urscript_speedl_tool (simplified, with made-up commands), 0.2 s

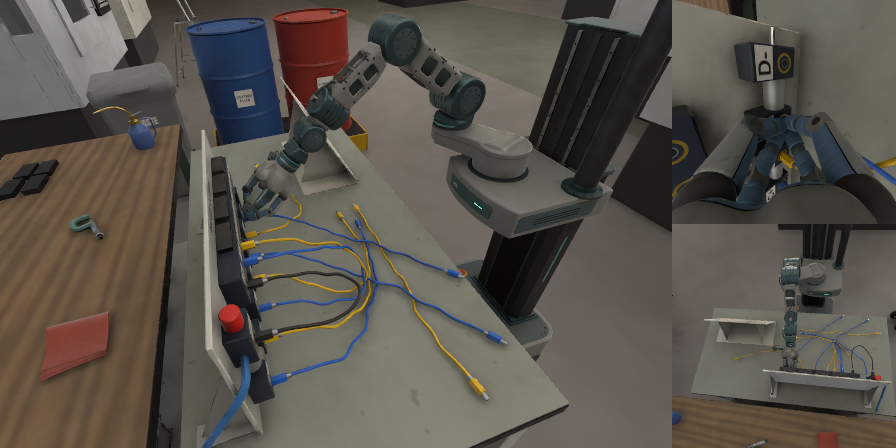R -264 535 699, -68 69 -24, 70 51 -50, 2, tips 0 -8 158, 15 0 160, 0 13 161, -8 0 159. Base. Camera 632, -4 65 76, 100 6 0

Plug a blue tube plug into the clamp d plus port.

speedl(in_tool([0.006, 0.005, -0.003, 0.00, 0.00, 0.00]), a=5)
rq_move(255)
set_thumb([0.000, -0.103, 0.057])
set_index([0.116, 0.000, 0.094])
set_middle([0.000, 0.121, 0.097])
set_ring([-0.121, 0.000, 0.096])
set_base([0.000, 0.000, 0.00])
